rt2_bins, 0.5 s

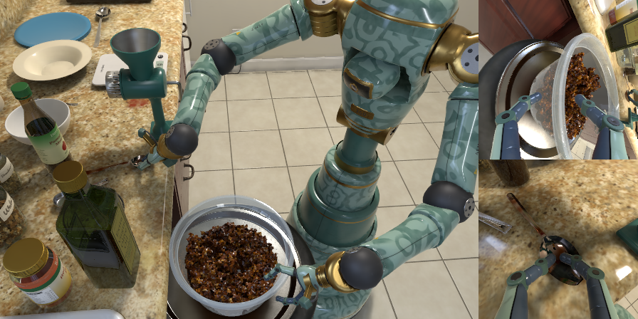R 492 -343 925, 21 -68 -70, -96 -29 0, 3, tips 0 -8 95, 0 7 96. L 528 81 908, 45 -63 -63, -11 -74 67, 36, tips 0 24 96, 0 -23 97. Camera 793 210 1573, -52 -43 -73, -65 76 1

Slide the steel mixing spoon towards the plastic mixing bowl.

0 131 140 128 164 138 86 212 128 129 129 128 128 128 128 128 128 128 128 128 145 128 128 128 128 128 128
